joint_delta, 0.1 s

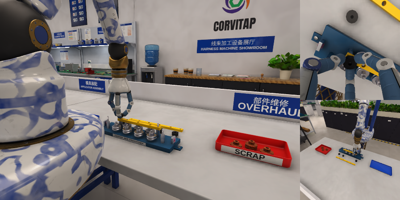R joints -20 32 -7 120 8 28 98, 441 101 895, 0 0 -100, 0 -100 0, 19, tips 0 -18 145, 15 8 146, -15 9 146. Torso joints 590. Base. Camera -94 -361 1111, 84 50 -22, 52 -86 0

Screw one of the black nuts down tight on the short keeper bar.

R435506424502587506713485t500514493i480493489m519488488 B500500500
